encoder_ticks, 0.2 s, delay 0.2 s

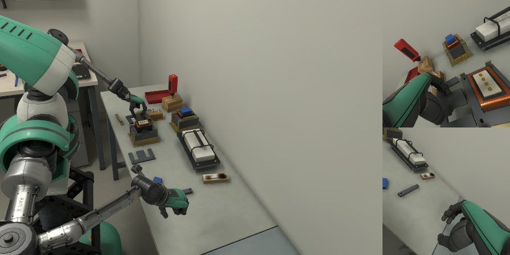R joints 83 97 -84 130 76 -49 20, 411 -317 191, 0 0 -100, 95 30 0, 30, tips 15 25 124, 24 69 126, 6 70 125, -10 40 66, -22 40 59. L joints 26 106 -56 125 38 -33 82, 388 424 87, 3 -8 -100, -94 -34 0, 24, tips 13 -29 123, 23 -65 124, 7 -70 125, -10 -43 56, -22 -42 51. Torso joints 291. Base. Camera 244 -912 1005, 26 76 -59, 96 -26 8
2988,3157,1097,3525,2915,1485,2274,30,15,25,124,24,69,126,6,70,125,-10,40,66,-22,40,59,2349,3256,1416,3468,2483,1675,2980,24,13,-29,123,23,-65,124,7,-70,125,-10,-43,56,-22,-42,51,291,0,0,2048

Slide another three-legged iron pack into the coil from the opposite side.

2988,3158,1097,3526,2916,1486,2273,30,15,25,125,24,69,126,6,69,125,-10,40,66,-22,39,59,2343,3257,1420,3476,2489,1698,2955,9,19,-59,110,22,-51,120,5,-55,119,-10,-43,56,-21,-41,52,291,0,0,2048
